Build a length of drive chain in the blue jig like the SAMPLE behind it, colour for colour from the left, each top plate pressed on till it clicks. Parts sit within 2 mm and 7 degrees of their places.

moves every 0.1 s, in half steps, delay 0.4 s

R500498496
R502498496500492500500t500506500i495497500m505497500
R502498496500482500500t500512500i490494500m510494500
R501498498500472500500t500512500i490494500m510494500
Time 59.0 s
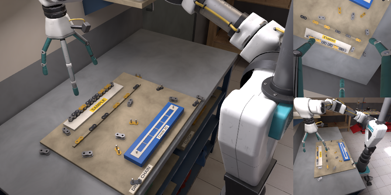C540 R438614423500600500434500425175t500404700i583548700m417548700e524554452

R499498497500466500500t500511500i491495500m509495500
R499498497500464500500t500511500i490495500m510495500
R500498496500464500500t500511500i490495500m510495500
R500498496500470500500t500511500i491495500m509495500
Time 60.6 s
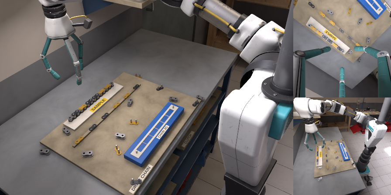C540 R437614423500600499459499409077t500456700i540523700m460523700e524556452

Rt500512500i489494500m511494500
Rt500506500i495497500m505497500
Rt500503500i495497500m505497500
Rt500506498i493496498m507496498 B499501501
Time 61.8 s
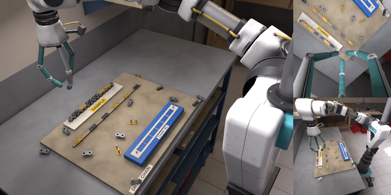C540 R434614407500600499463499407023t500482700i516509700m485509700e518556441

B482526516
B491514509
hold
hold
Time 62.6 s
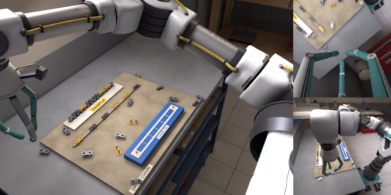C540 R424614361500600500473500404023t500482700i516509700m485509700e506556404

R499498494
hold
hold
hold
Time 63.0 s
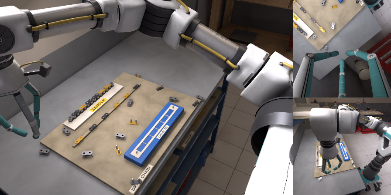C540 R425614362500600500473500404023t500482700i516509700m485509700e506556403

R512506496
R529518493500502500500
R556536493500504500500
R582552491500506500500
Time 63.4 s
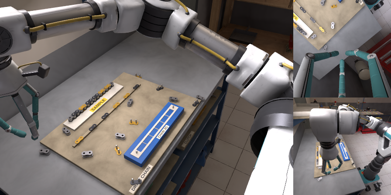C540 R424614361500600500473500404023t500482700i516509700m485509700e505556403

R602566490500508500500e551518574
R613572488500508500500
R618576487500508500500
R620576485498506499500
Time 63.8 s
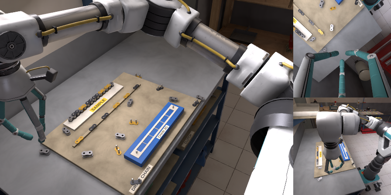C540 R429617361500600500471500404023t500482700i516509700m485509700e507557406

R621578486499506497500
R620578485499506497500
R618578487499508497500e548526550
R618578487498508499500
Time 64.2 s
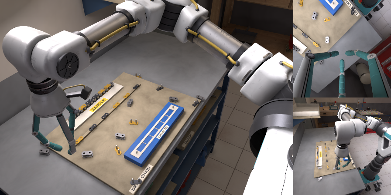C540 R447629359499600500467500405023t500482700i516509700m485509700e516559418

R616576487498508499500
R611572487498506499500
R590558489501506498500
R567542491
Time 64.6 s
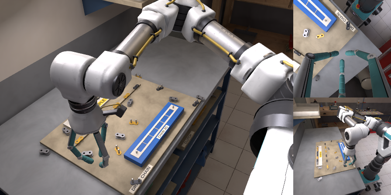C540 R465642358499600500464500407023t500482700i516509700m485509700e523564427

R539524493501504498500
hold
hold
hold
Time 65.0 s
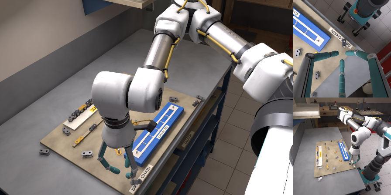C540 R482653356499600500460500408023t500482700i516509700m485509700e529569433

hold
hold
hold
hold
R499498497
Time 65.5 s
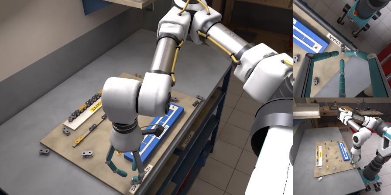C540 R485655356500600500459500409023t500482700i516509700m485509700e530570434

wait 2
R501512496t500505500i495497500m505497500
R502526494
R502538494t500505500i495497500m505497500
R502538494t500505500i495497500m505497500
R501528496t500505500i495497500m505497500
R502518497t500505500i495497500m505497500
Rt500505500i495497500m505497500
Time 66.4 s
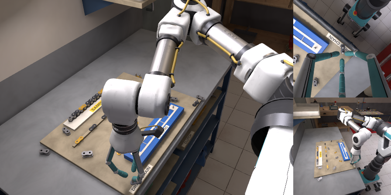C540 R485657356500600500459500409015t500486700i512507700m488507700e530571434

Rt500503499i496498498m504498498
Rt500503498i495497497m505497497
hold
Ri496498498
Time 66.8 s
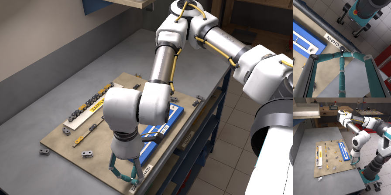C540 R485662355500600500459500409004t500491700i507504700m493504700e529575434

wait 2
R500486500500508500500
R502472504500518500500
R503450509499530502500e526466508
R505438513500540500500
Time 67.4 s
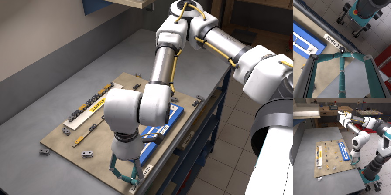C540 R486662355500600500459500409002t500492699i506504699m494504699e529575434

R506446519500546500500
R507462522500550500500
R507480522500552500500
R509490523500552500500
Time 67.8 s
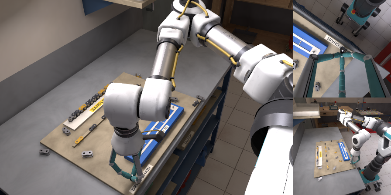C540 R486659356500600500452500412002t500492699i506504699m494504699e530573435

R507494522500552500500
R506496523501552498500
R506498523501552498500
R507498525500550500500
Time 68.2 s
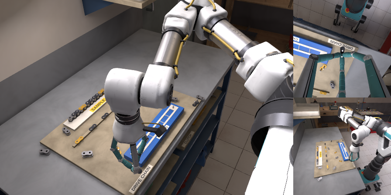C540 R487652360500600500428500430002t500492699i506504699m494504699e535568437

R507498525500550500500e531494512
R509498523500550500500
R507498522502552501500
R507500522500552500500
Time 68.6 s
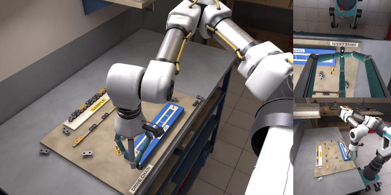C540 R488652364500600500412500453002t500492699i506504699m494504699e539568439

R506498523500552500500
R507498525500552500500
R507496525502550501500
R509498523502550501500
